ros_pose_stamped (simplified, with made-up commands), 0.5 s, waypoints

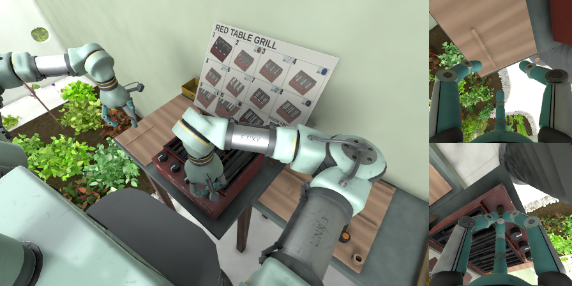R 333 4 133, 0 0 -100, -35 94 0, 8, tips 0 -12 146, 11 6 146, -10 5 146. L 411 420 140, 0 0 -100, -11 -99 0, 74, tips 0 45 147, 39 -22 146, -39 -23 146. Base. Camera 117 -200 676, 51 39 -77, 54 -84 -7
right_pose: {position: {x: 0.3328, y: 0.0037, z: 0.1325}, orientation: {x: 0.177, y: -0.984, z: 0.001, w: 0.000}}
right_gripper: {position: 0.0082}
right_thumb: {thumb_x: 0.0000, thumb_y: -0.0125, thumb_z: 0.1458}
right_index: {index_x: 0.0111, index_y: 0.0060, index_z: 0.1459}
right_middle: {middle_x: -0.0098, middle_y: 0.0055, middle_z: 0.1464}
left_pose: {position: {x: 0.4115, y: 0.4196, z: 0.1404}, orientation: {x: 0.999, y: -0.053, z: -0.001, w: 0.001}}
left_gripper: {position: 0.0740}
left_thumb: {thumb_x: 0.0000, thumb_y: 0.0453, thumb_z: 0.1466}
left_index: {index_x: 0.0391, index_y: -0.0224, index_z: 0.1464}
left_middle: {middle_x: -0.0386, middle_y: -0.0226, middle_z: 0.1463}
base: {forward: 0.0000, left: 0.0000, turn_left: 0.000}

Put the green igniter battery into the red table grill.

right_pose: {position: {x: 0.3332, y: 0.0043, z: 0.1199}, orientation: {x: 0.177, y: -0.984, z: 0.001, w: 0.000}}
right_gripper: {position: 0.0000}
right_thumb: {thumb_x: 0.0000, thumb_y: -0.0041, thumb_z: 0.1413}
right_index: {index_x: -0.0010, index_y: -0.0003, index_z: 0.1393}
right_middle: {middle_x: 0.0031, middle_y: -0.0016, middle_z: 0.1388}
left_pose: {position: {x: 0.4115, y: 0.4194, z: 0.1405}, orientation: {x: 0.999, y: -0.053, z: -0.002, w: 0.001}}
left_thumb: {thumb_x: 0.0000, thumb_y: 0.0454, thumb_z: 0.1465}
left_index: {index_x: 0.0398, index_y: -0.0223, index_z: 0.1470}
left_middle: {middle_x: -0.0385, middle_y: -0.0224, middle_z: 0.1462}
base: {forward: -0.0001, left: -0.0001, turn_left: 0.000}
